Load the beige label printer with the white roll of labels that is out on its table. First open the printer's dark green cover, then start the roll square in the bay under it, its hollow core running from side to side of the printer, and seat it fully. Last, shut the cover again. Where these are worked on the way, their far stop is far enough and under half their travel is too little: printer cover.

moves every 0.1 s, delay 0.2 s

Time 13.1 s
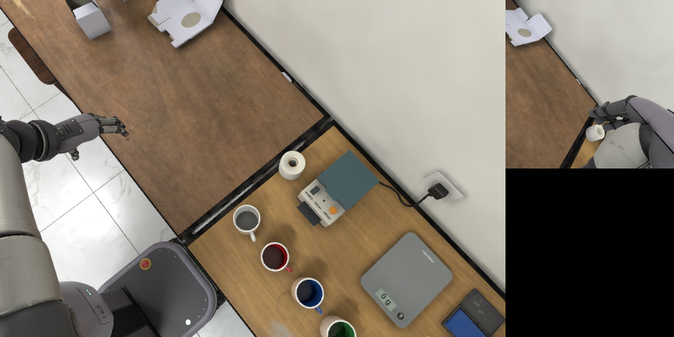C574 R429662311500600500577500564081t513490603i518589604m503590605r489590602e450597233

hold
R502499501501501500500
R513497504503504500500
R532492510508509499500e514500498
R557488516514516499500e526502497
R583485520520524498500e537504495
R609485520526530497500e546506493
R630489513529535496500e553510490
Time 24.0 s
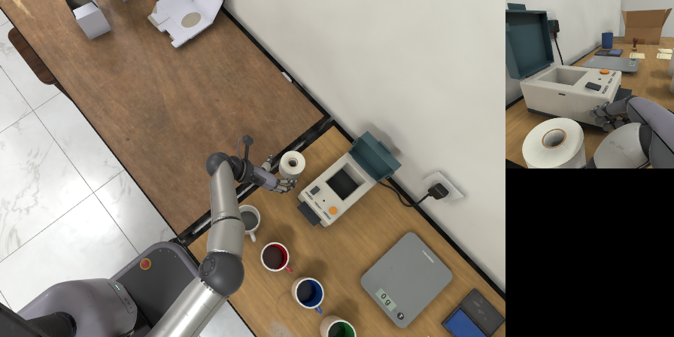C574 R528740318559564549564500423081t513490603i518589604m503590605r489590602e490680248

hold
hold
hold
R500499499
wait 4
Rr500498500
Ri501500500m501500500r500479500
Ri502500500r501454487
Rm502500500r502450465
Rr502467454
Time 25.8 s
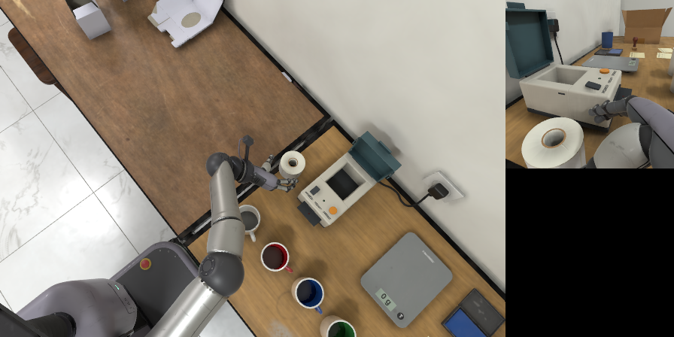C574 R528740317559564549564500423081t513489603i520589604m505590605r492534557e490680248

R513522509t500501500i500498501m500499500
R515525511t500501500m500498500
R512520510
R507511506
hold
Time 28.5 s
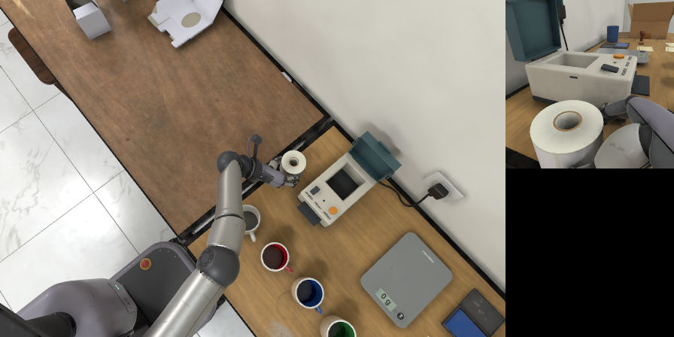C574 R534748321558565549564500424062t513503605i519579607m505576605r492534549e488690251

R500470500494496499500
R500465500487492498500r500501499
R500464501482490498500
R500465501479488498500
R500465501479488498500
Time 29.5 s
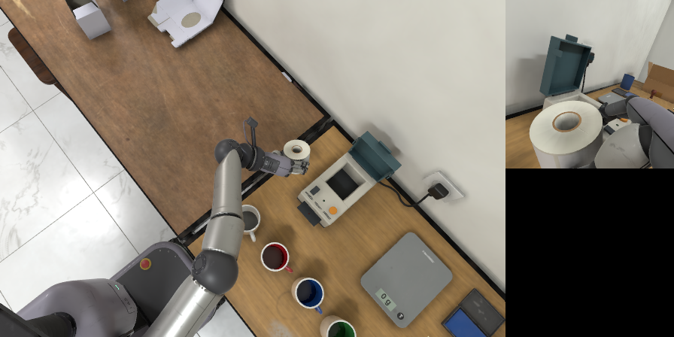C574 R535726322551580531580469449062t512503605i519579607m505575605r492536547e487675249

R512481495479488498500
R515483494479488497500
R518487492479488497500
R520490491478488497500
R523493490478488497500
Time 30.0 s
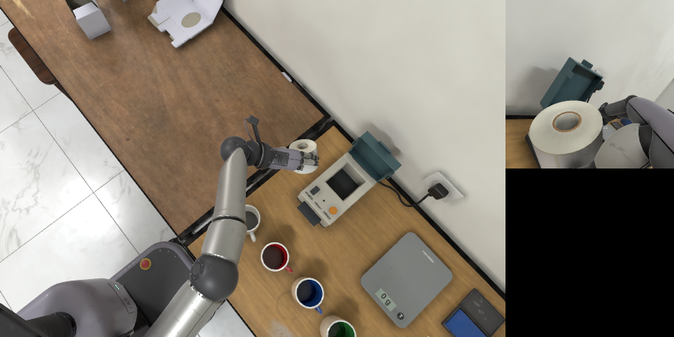C574 R540718319550586514586454476062t512503605i519579607m505575605r492536547e488670246

R525495489478488497500
R526497488479487498500
R526498488479487498500
R526498488479487498500
R526498488478488497500
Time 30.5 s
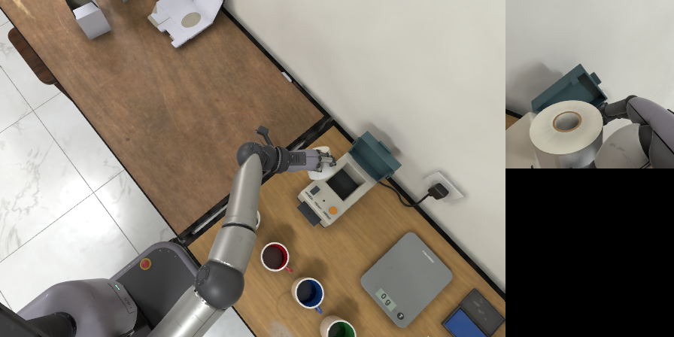C574 R552717313552585494585449511062t512503605i519579607m506575605r492536547e491669243

R526497488478488497500
R526498488479488497500
R525499488479487498500
R525501489479487498500
R524507495479488498500
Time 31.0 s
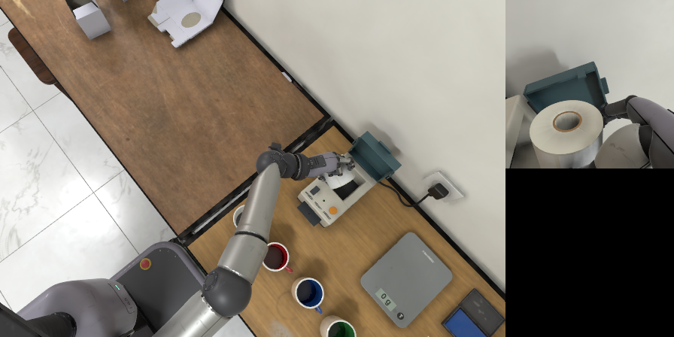C574 R562717309556580479580453538062t512503605i519579607m506575605r492536547e494669240

R522515504480489497500
R516517508485491498500t503529497i500492501m499483498
R509512507
R503503502497498499500
hold
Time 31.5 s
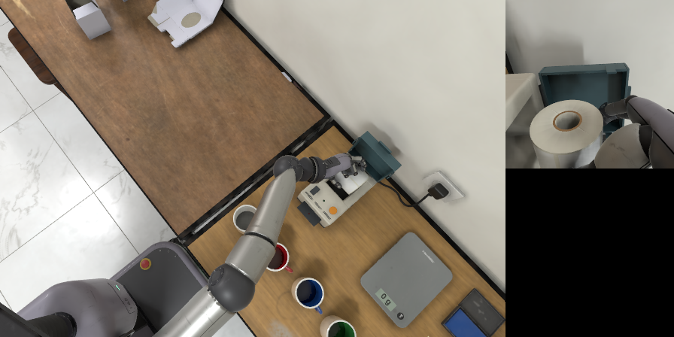C574 R572722309562572469572465560062t514503605i520580607m505575605r492536547e495677242

R498498500t499529497i500491501m500484498
hold
R498501500499500499500
R498509500497500497500
R498517500495500496500
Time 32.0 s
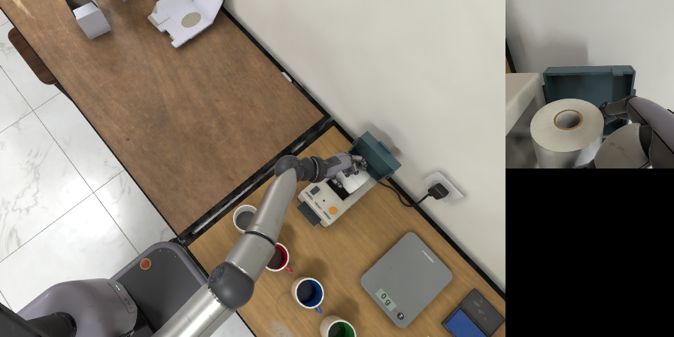C574 R572722309563571468571464560061t514503605i520580607m505575606r492536547e495678243

R499522501496500496500
R500521501
R500518501
R500514501t498528496
R500512501
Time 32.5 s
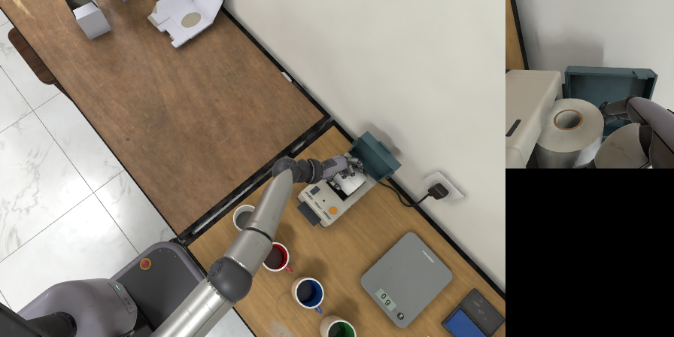C574 R572730309565567465570464562061t514504605i520580607m505575606r492536547e494684245

R500511500
R499510500
R499509500
hold
R499505500t503527497i499491501m500482497
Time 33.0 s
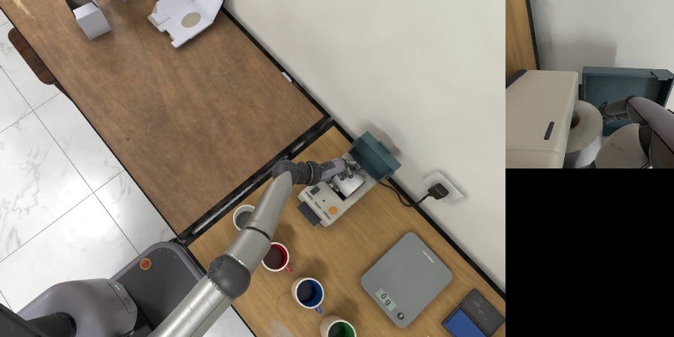C574 R572735309565567465570464562061t510504605i520579607m505576606r492536547e493688246

hold
R500504500500499500500t506527497
hold
hold
R500499500500500500500
Rt507527497i498491501
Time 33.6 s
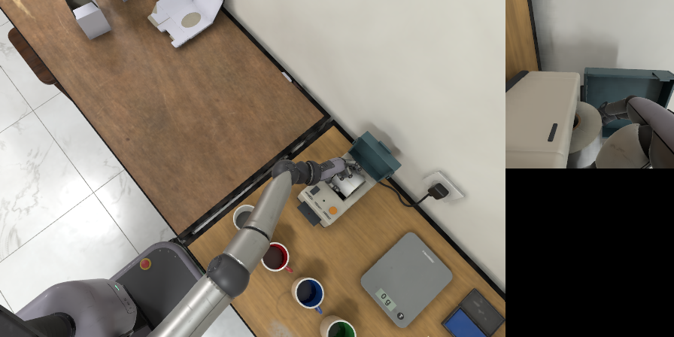C574 R572735309565567465570464562061t509504605i520579607m505576606r492536547e493689247

hold
hold
hold
R499499500500500500500
hold
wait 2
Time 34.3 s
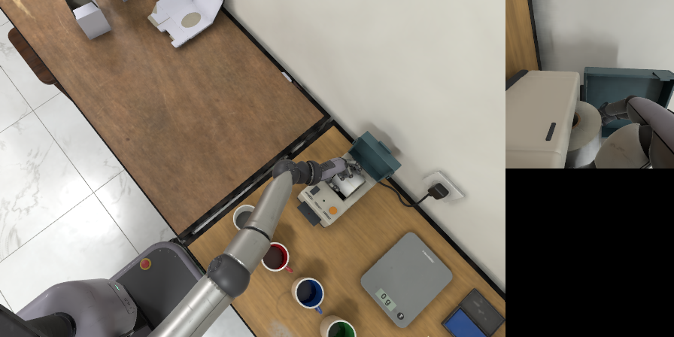C574 R572735309564568465570465562061t512504605i519579607m505575606r492536547e493689246

Rt502518499i500494501m500489499
Rt501504500i500499500m500497500
Rt500499500i500501500m500501500
Rt500498500i500502500m500502500
Rt500497500i500503499m500504500
hold
R498498500t501497500i500499500
R494494502500499499500t501497500
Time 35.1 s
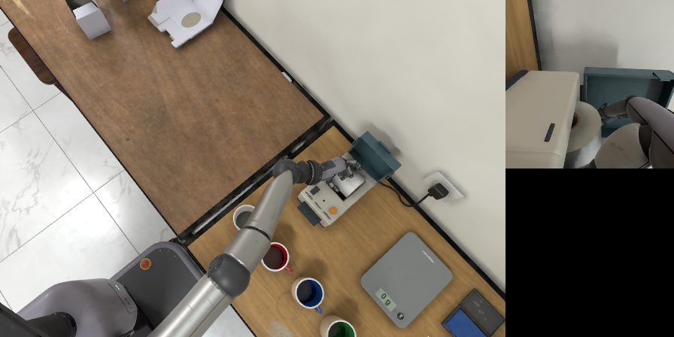C574 R572735309564568465571465562066t512502605i519581607m505579606r492536547e493689247

R491488503t501496500i500501500
R488481502t501496499i500499499
R487477499i500501499
R486473494i500499499
R486473491t500497500i500502500m500503500r500499503
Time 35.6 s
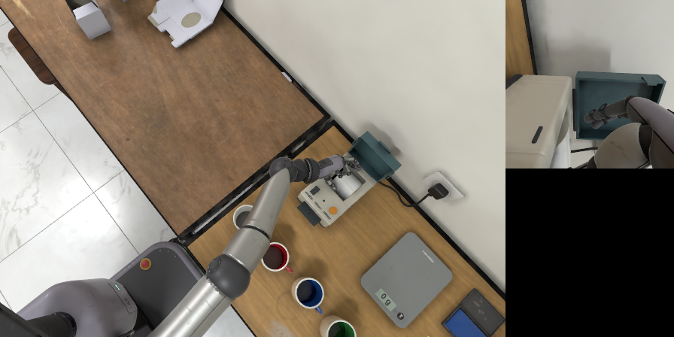C574 R569730310565567465570465563067t513499605i519577607m505580606r492536547e493683246

R490481492t500498500i501503499r500499504
Ri501504499r500499505
Rm500501499r500499505
hold
Ri500502500
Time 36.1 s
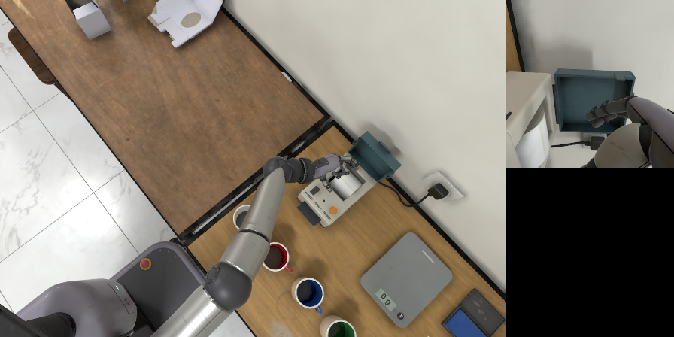C574 R566723308565567465570465563074t512496605i520581606m505583606r492534553e494674242

Ri500501500r500500501
Rt500499500i500501500r500500501
Rt500498499i499502499m499502500r500499507
Rt500496499i498505499m499504500r499501525
Rt500495499i498506499m498506500r498525544
Rt500495499r498547540
Rm499503500r499553521
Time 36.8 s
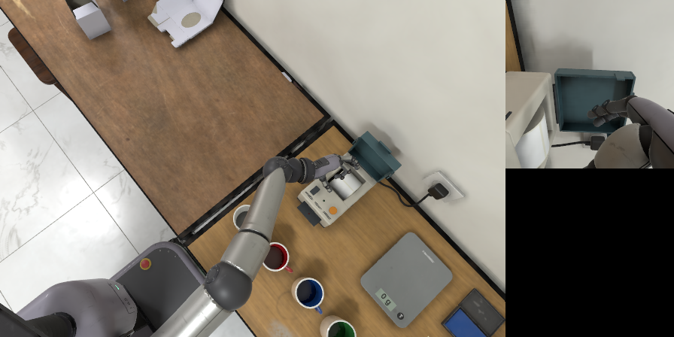C574 R566723308565567465570465562081t512492604i518588605m504587605r491535581e494674242

hold
Rr500516498
Rr500506499
R499493499505498501500
R500486497512494502500
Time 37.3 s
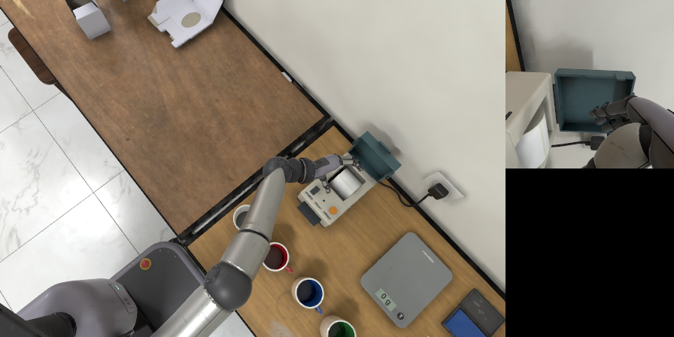C574 R566724308565567465570465562081t512489603i518588604m503589605r490589602e494674242

R500480495517491504500
R500478495520489505500
R501479496520489506500
R502479498521489505500
R504480499521489505500
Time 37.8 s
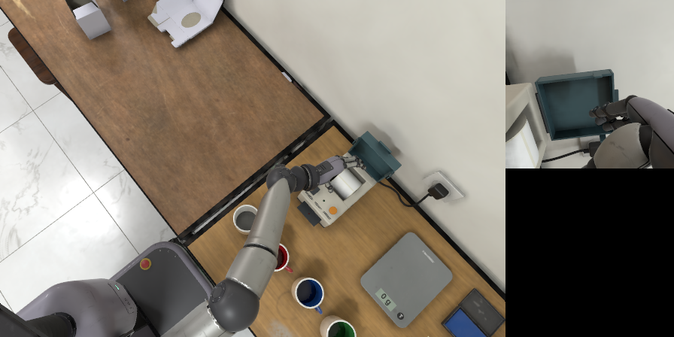C574 R566717307564576488565455561081t512489603i518588604m503589605r490590602e498665232

R505481500521488505500
R508481501521488505500
R509482502521488505500
R511483504521489505500
R512485506520489505500
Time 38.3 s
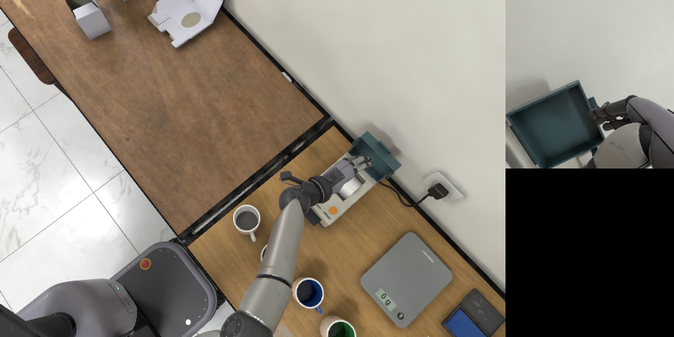C574 R569709309557578525558440555081t512489603i518588604m503589605r490590602e504663220

R519488512516491504500
R526493519510494502500
R530501524
R528508525
R516512516
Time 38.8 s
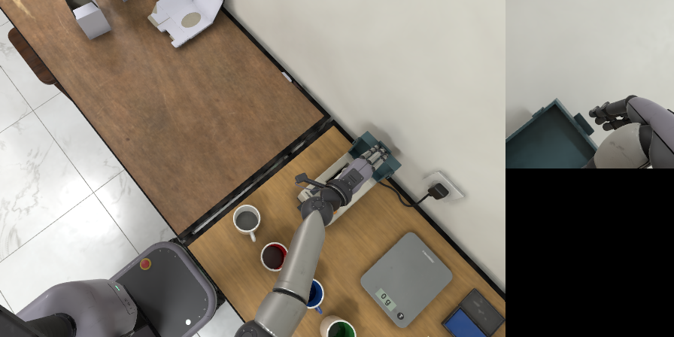C574 R578706315550575544556433549081t512489603i518588604m503589605r490590602e507671220

R502513504
R487509490
R476504480e512489463
R468503474e513486456
R465504472500500501500i500496501
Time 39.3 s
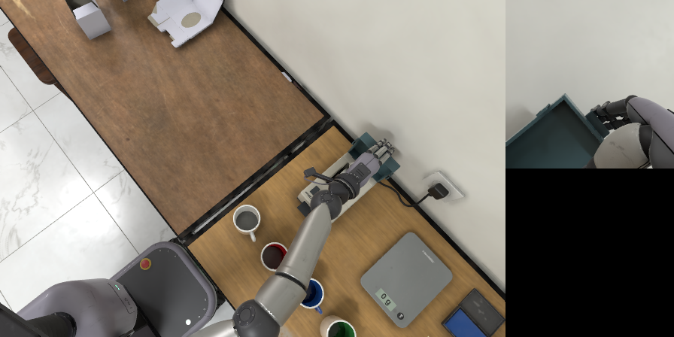C574 R579710316551574544556433549081t512489603i518592603m503589605r490590602e508675221

R464507471497500503500
R465509472494500507500i500496501
R466513473491500509500
R468517474490500511500
R471523476489500512500i500504499
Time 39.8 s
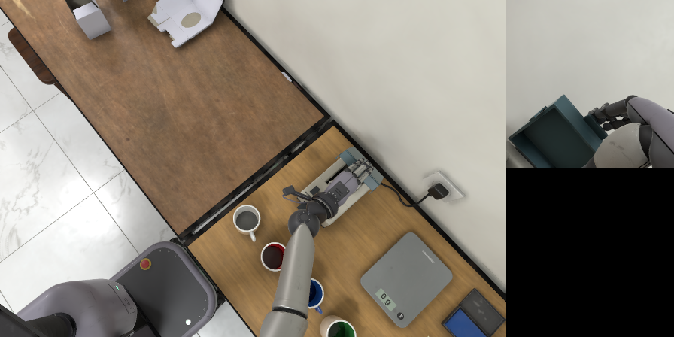C574 R565712304547578541559438551081t512489603i518585606m503589605r490590602e510667206

R474527478489500513500e496488490
R478530482489500512500e497492496
R482531486489500512500i500502499e497495501
R486527490491500509500e498497504
R490522493494500506500
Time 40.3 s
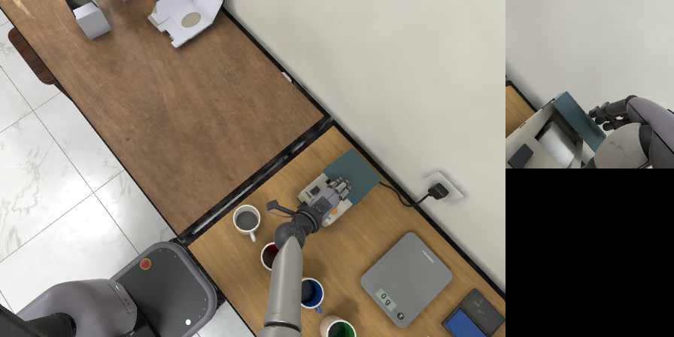C574 R554724295532590529568457559081t512489603i518588605m503589605r490590602e508663202

R493517495497500504500i500503499
R495515496498500502500
R496511498498500502500
R498508499i500501500
hold
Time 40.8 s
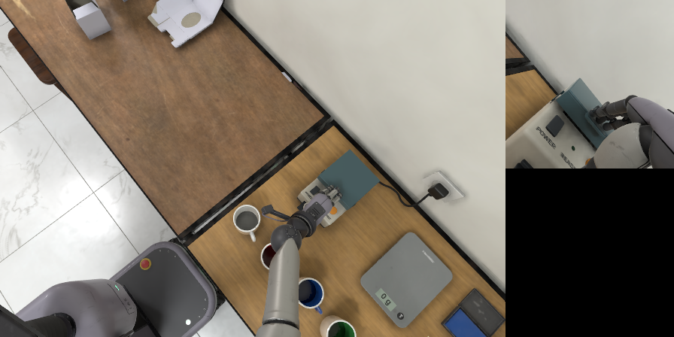C574 R551732293526594524570465562081t512489603i518590604m503591605r490590602e509663203

hold
R498489499i500499500
R495476497
R489463492
R482457486
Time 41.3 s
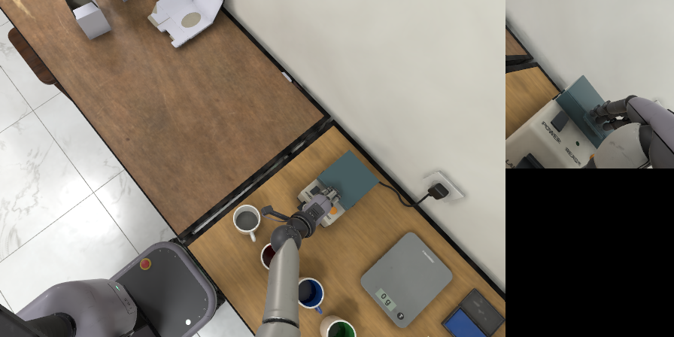C574 R551730292526594523571466562081t512489603i518589604m503590605r490590602e508661203

R477454482e484472473
R477456481
R483469486
R490483493
hold
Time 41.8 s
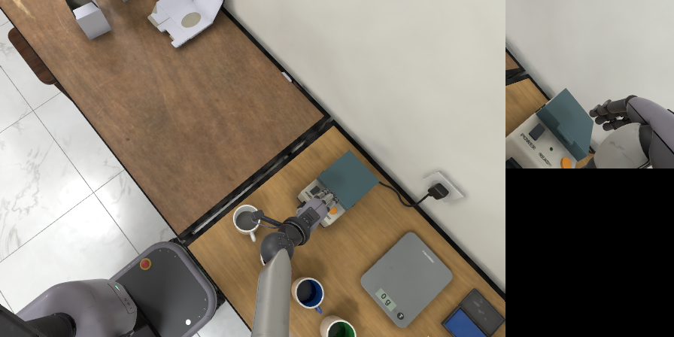C574 R543713286526594523571465562081t512489603i518589604m503590605r490590602e501651193

hold
hold
hold
hold
hold
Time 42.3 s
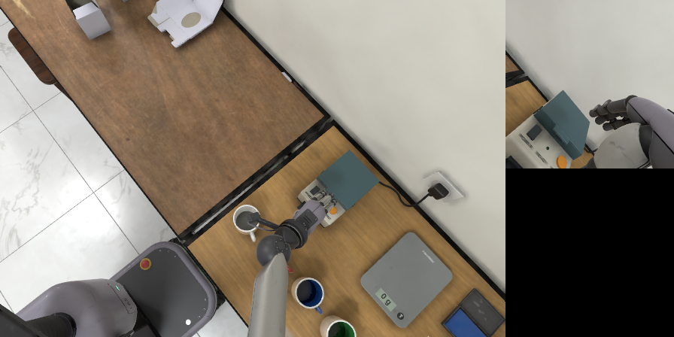C574 R542711285526594523571466562081t512489603i518589604m503590605r490590602e501650192

hold
hold
hold
hold
hold
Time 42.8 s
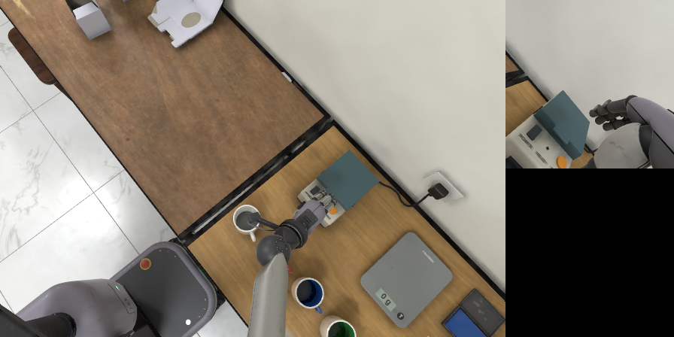C574 R542711285526594523571466562081t512489603i518589604m503590605r490590602e501650192

R499499501
done
